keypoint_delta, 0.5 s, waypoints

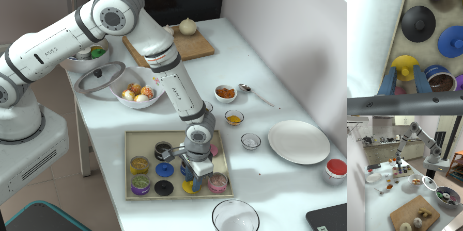R 126 1058 880, 0 100 0, -47 0 88, 30. Base. Camera 1086, 5 67 74, 100 -7 0

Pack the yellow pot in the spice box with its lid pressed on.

R500500500486500527514500474 B500500500
